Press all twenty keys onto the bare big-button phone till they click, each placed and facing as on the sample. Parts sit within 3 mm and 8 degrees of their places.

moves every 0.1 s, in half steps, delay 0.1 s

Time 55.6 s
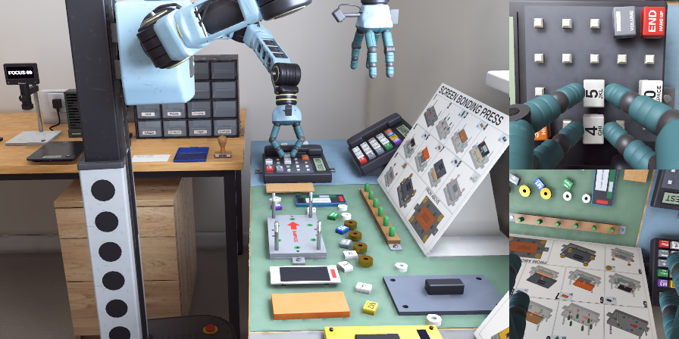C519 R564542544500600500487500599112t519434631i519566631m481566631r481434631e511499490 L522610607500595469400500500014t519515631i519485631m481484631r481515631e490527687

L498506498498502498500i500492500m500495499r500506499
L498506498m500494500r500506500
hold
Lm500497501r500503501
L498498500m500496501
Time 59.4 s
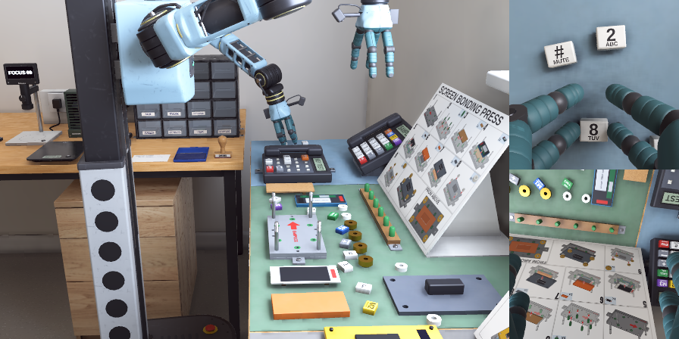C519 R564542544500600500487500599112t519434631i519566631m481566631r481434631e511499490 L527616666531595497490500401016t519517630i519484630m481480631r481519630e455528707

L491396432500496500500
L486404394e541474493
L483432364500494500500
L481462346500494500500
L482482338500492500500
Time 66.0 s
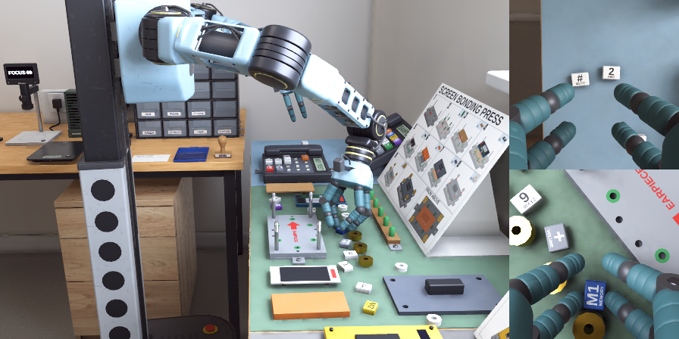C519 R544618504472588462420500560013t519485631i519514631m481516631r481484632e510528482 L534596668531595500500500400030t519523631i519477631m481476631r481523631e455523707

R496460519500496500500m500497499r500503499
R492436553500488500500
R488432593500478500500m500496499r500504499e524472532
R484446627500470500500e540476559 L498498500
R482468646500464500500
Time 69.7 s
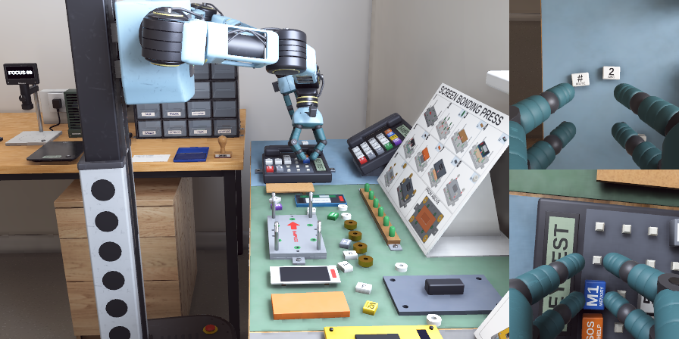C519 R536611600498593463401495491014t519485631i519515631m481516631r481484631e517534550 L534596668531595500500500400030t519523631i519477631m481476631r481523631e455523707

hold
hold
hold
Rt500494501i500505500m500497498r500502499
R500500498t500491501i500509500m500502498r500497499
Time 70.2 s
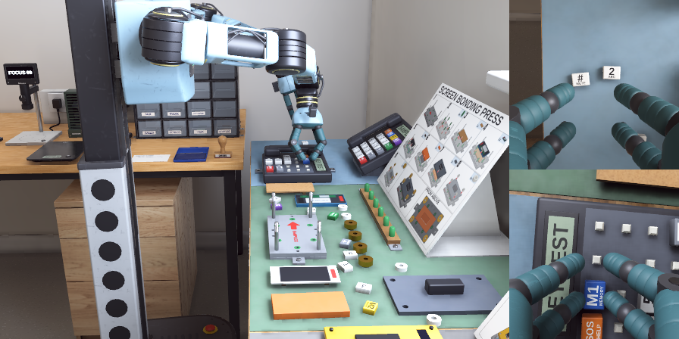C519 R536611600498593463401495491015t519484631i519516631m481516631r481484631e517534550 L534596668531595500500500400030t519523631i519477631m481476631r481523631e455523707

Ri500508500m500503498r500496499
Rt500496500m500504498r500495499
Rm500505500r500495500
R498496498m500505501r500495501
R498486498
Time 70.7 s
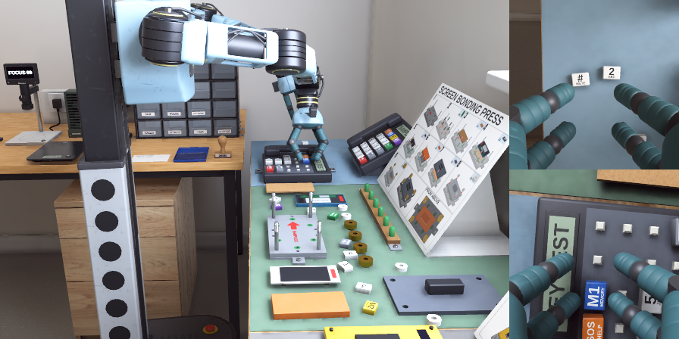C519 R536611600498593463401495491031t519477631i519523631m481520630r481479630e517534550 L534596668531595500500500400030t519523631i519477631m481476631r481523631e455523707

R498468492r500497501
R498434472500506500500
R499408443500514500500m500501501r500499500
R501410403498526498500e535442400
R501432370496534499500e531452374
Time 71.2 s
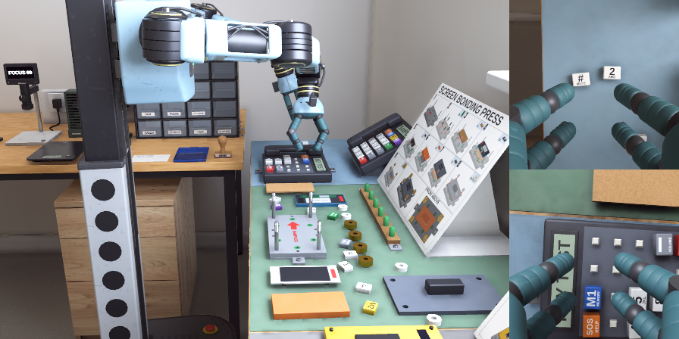C519 R536599593497593463400496497031t519477631i519524631m481523631r481476631e521527541 L534596668531595500500500400030t519523631i519477631m481476631r481523631e455523707

R500460348496540499500e521468360
R500480338494544501500e508480355 Le502502500
R502490336494544501500e496486355
R501498334494546501500e482488358 Le504496499
R502500336494544501500e471490363
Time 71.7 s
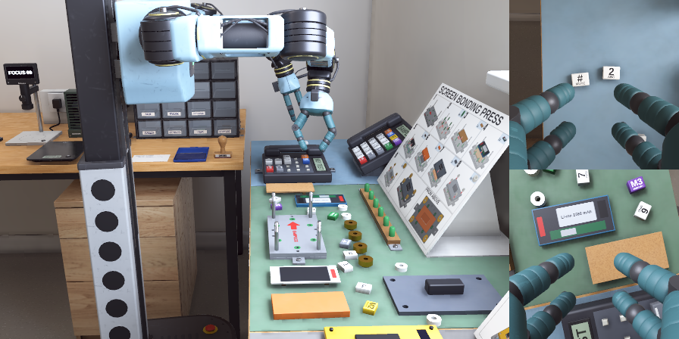C519 R536594562487592464403496526031t519477631i519524631m481524631r481476631e523521511 L534596668531595500500500400030t519523631i519477631m481476631r481523631e455523707

R500500336494544501500e460492368
R500498336494544501500e448492372
R500498336494544501500
R502500336494544501500
R502500338494544501500
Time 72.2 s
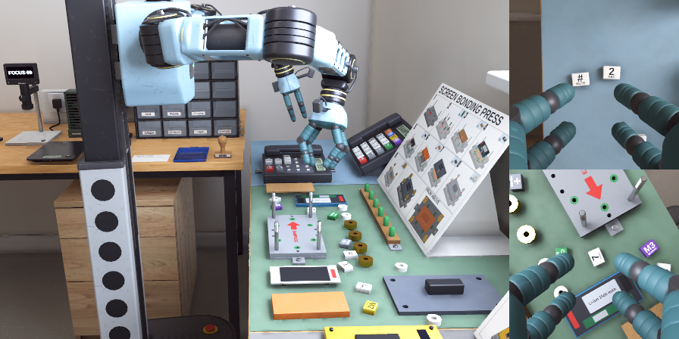C519 R536594533477591466414497551031t519477631i519524631m481524631r481476631e515520489 L534596668531595500500500400030t519523631i519477631m481476631r481523631e455524707

R502500338494544501500
R502500338494544501500e427500422
R502500338494544501500
R502500338495544503500
R502506338493544504500
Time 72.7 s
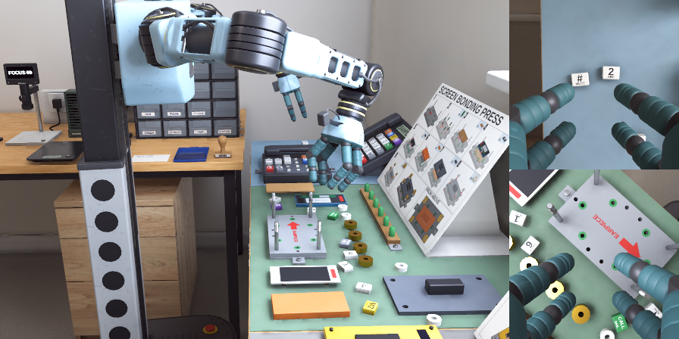C519 R537593500466590473434498575031t519477631i519524631m481524631r481476631e500521471 L534596668531595500500500400030t519523631i519477631m481476631r481523631e455524707

R502516339493544504500
R503542352494540501500
R503572368494536501500
R501602403496526501500
R500616436496516501500e532530523
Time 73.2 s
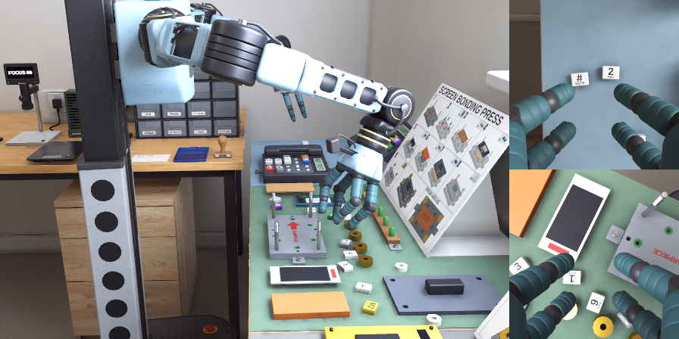C519 R537603469457588482460499592031t519477631i519524631m481524631r481476631e492525465 L534596667531595500500500400030t519523631i519477631m481476631r481523631e455523707

R499590467
R498552484
hold
hold
hold
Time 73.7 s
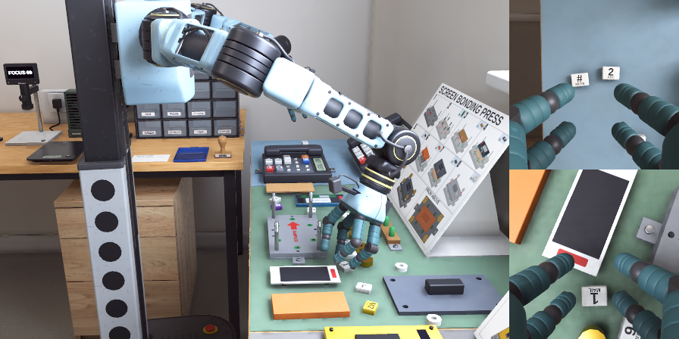C519 R537615465456588483462500593031t519477631i519524631m481524631r481476631e495528467 L534596667531595500500500400030t519523631i519477631m481476631r481523631e455523707

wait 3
R498498502
hold
R498498502
R498498502
hold
hold
R496514501
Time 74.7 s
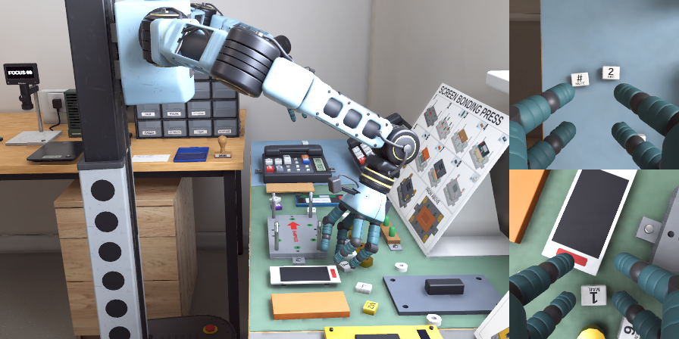C519 R538615465456588482462500593031t519477631i519524631m481524631r481476631e495528467 L534596667531595500500500400030t519523631i519477631m481476631r481523631e455523707

R496526499
R496526499500498500500
hold
hold
hold
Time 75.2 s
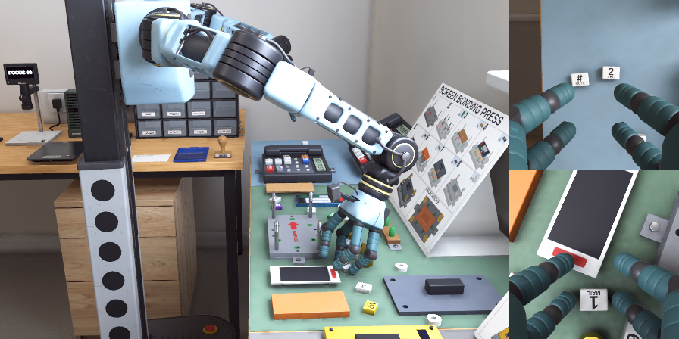C519 R537618465456588482462500592031t519477631i519524631m481523631r481476631e496529468 L534596668531595500500500400030t519523631i519477631m481476631r481523631e455523707

Rt500505500i500495500m500495500r500505500
R498500498
Ri500495500
Rt500502499i500498499m500497499r500502499
Rt500503499i500496499m500496499r500503499
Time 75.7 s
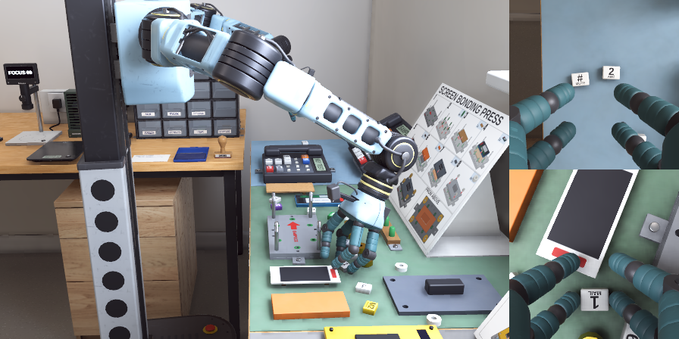C519 R537618465456588482461500592021t519482631i519519631m481520631r481480631e496529468 L534596668531595500500500400030t519523631i519477631m481476631r481523631e455523707

Rt500501500i500499500m500497500r500502500
Rm500497500
Rt500499501r500502501
R498494498t500499500m500497500
R498482498m500496500
R498448500
R498400500m500496499r500503499
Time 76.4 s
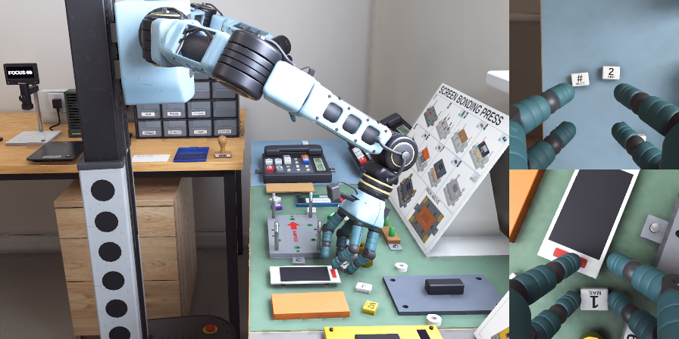C519 R537617465457588482461500592020t519482631i519518631m481519632r481481632e496529468 L534596667531595500500500400030t519523631i519477631m481476631r481523631e455523707

R496380528500502500500
R492396572502506502500r500504499
R488432618505510503500e507480503
R485466649507512505500e526488517
R484486666507514505500r500505498e541494526
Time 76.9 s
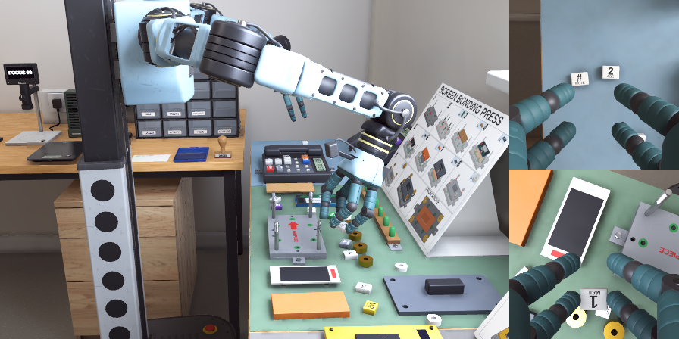C519 R536598477456589484464499593020t519482631i519518631m481518632r481480632e492523465 L534596667531595500500500400030t519523631i519477631m481476631r481523631e455523707

R482494672509514504500m500496498e549498534
R480496673509514504500e553502541
R480498673511514504500r500505499e556502547
R480500673511514504500r500505499e561502554
R482500674511516504500e562504564
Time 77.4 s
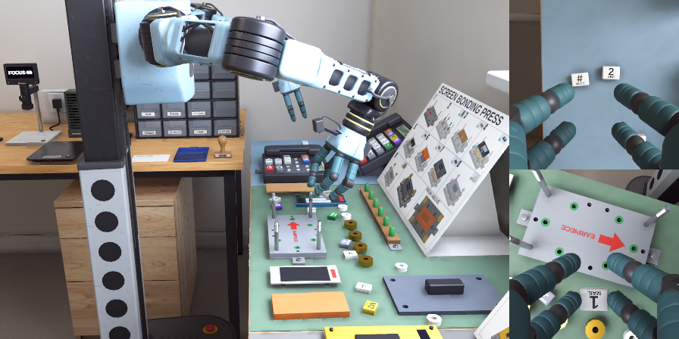C519 R534597511454588493473494596020t519482631i519518631m481519631r481481631e502523473 L534596668531595500500500400030t519523631i519477631m481476631r481523631e455523707

R482498674509516504500e561506570
R482498674511516504500m500495499r500506498e561510578
R480498673511514502500
R480500673511514502500
R480500673511514502500
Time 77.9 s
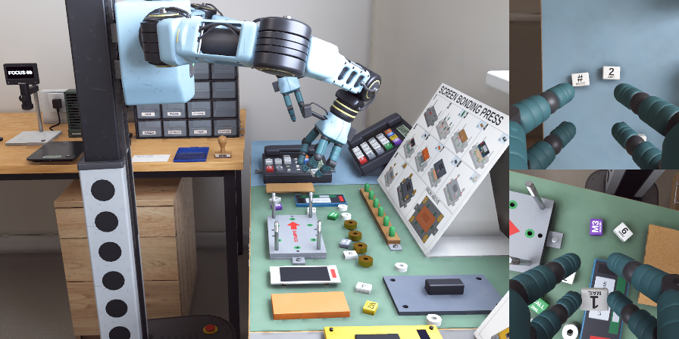C519 R531597546452588502482488598020t519482631i519518631m481519631r481482631e514525489 L534596668531595500500500400030t519523631i519477631m481476631r481523631e455523707

R480500673511516502500e547518606
R480500673511516502500m500494498e540516612
R480500673510516500500e533516618
R482502672510514500500e524520622
R480510673510514500500m500493498e512528624
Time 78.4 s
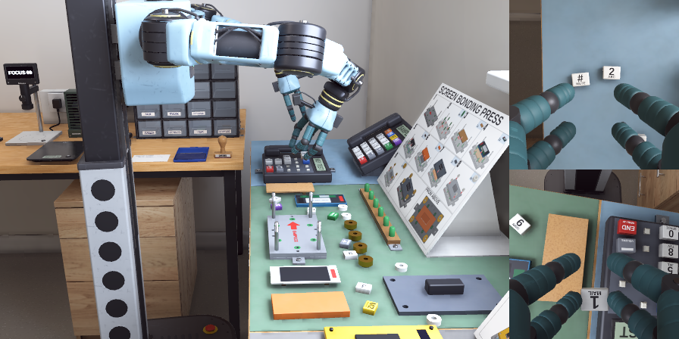C519 R528598581451587512492482598020t519482631i519518631m481519631r481482631e522528511 L534596668531595500500500400030t519523631i519477631m481476631r481523631e455524707

R482526656510514500500r500506498e502538618
R484550629510512500500e493546604
R487556589e489542578
R493542549506506499500
hold
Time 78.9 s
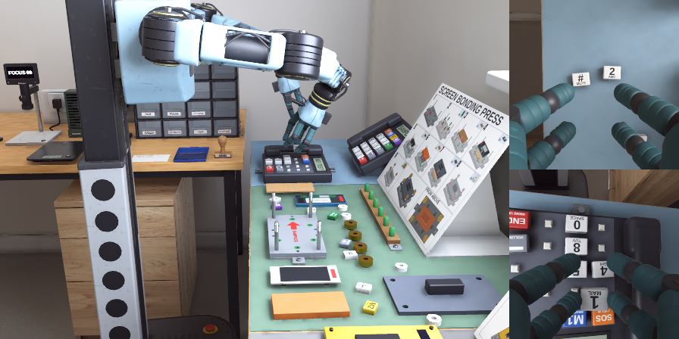C519 R525605608452586519499478597020t519482631i519518631m481519631r481482631e522535531 L534596668531595500500500400030t519523631i519477631m481476631r481523631e455523707

Rm500493498
hold
Rr500507498
Rm500492498
R498498498
R497504497
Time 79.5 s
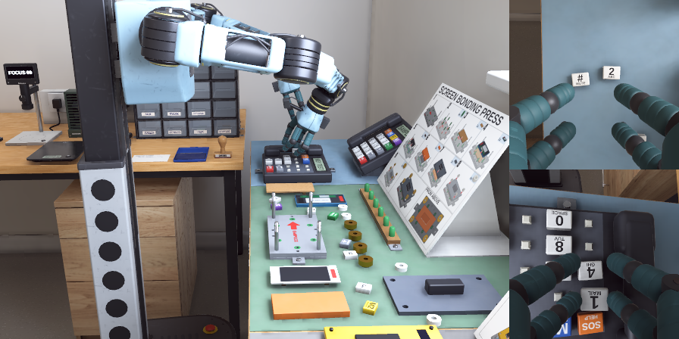C519 R525606609453586521500476597020t519482631i519518631m481519631r481482631e522536531 L534596668531595500500500400030t519523631i519477631m481476631r481523631e455523707

R497512497498498500500
R497518495
R497516497
R497512497
hold
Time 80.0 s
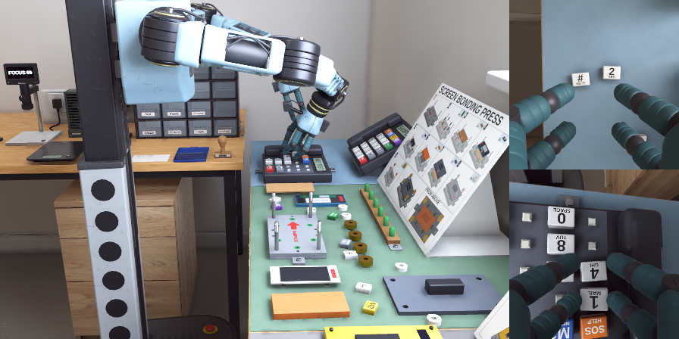C519 R525609609452586520500477597020t519482631i519518631m481518631r481481631e521537532 L534596668531595500500500400030t519523631i519477631m481476631r481523631e455523707

Rm500492498
Rr500508498
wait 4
R497498497
hold
Rm500492497
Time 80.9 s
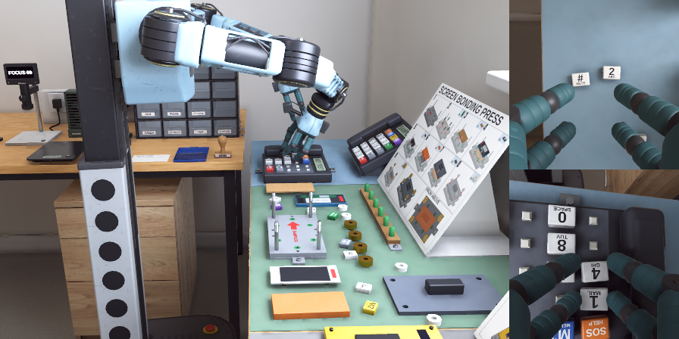C519 R525610609452586520499477597020t519482631i519518631m481518631r481481631e521538532 L534596668531595500500500400030t519523631i519477631m481476631r481523631e455523707

hold
Rr500509497
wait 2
R500496498
R500494498
R500496498
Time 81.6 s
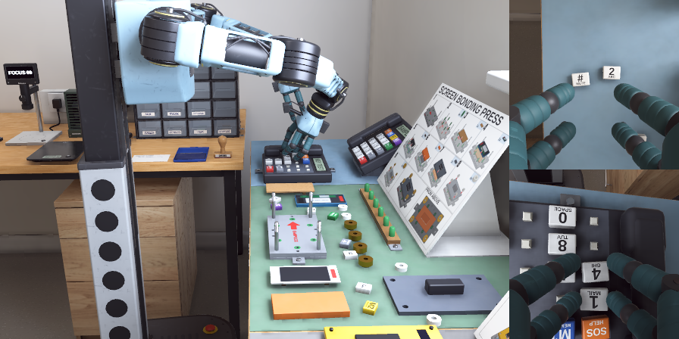C519 R525609609452586520499477597020t519482631i519518631m481518631r481481631e521538532 L534596668531595500500500400030t519523631i519477631m481476631r481523631e455523707

R500502498
hold
hold
Rr500510497
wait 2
Rt500495500i500506500m500498498r500503497
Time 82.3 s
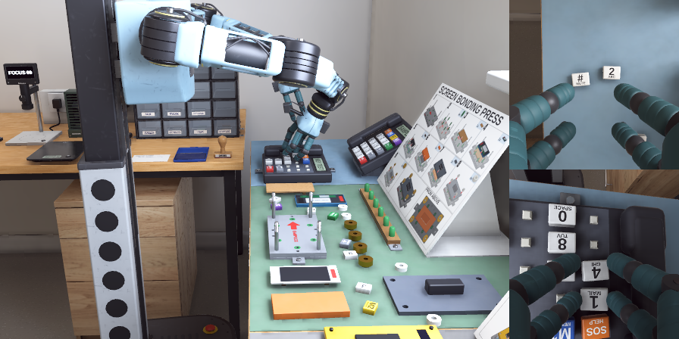C519 R525610609452586520499477597020t519482631i519518631m481518631r481482631e521538532 L534596668531595500500500400030t519523631i519477631m481476631r481523631e455523707

Rm500499498r500502497
Ri500505500m500499498r500501497
Rt500498500m500500499r500501498
Rr500500499
R498496498m500501500r500499500
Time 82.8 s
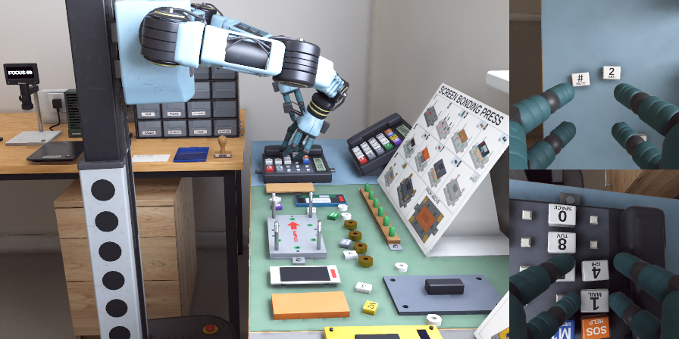C519 R525610609452586520499477597031t519477631i519523631m481520630r481481629e521538532 L534596668531595500500500400030t519523631i519477631m481476631r481523631e455523707

R498486498r500498501
R498470492498504498500m500501500r500498501
R503446460492526500500m500502501r500497502
R507432421485554499500m500503501e512440391
R514440380480580502500r500498501e502430348
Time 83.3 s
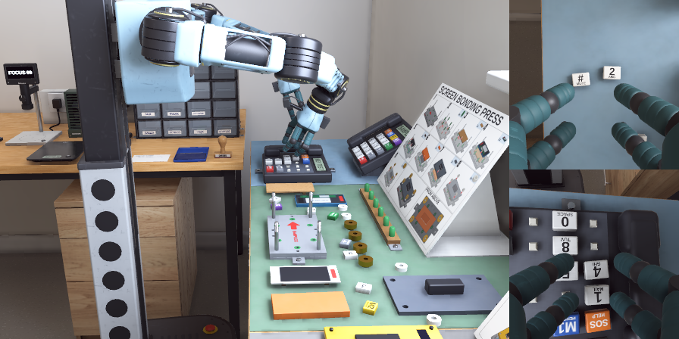C519 R526605607454587521506480598031t519477631i519523631m481522630r481478630e522536529 L534596668531595500500500400030t519523631i519477631m481476631r481523631e455523707

R516462355477598505500e485432333
R519484342474608510500
R521494339473612514500
R524498337476612520500
R526500334478612521500e419478361
